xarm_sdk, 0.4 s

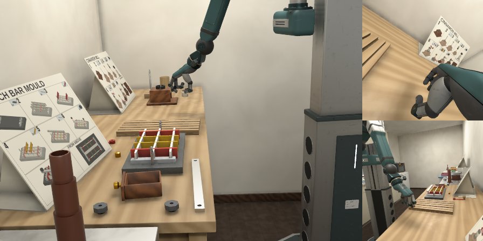R 343 545 96, -2 1 -100, 52 86 0, 20, tips 17 23 106, 17 72 107, 6 43 74. Base. Camera -1284 595 412, 97 -3 -26, -4 -100 -5
arm.set_servo_cartesian([342.5, 544.5, 95.7, -180.0, -1.5, 148.8])
arm.set_gripper_position(176)
arm.move_thumb(16.9, 22.7, 106.3)
arm.move_index(17.0, 71.6, 107.2)
arm.move_middle(5.9, 43.5, 74.3)
base.move(0.0, 0.0, 0.0)

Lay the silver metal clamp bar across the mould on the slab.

arm.set_servo_cartesian([342.8, 545.9, 94.7, -179.9, -1.6, 148.9])
arm.set_gripper_position(178)
arm.move_thumb(17.0, 22.6, 106.2)
arm.move_index(17.0, 71.7, 107.2)
arm.move_middle(6.0, 43.5, 74.4)
base.move(-26.7, -0.2, 1.1)
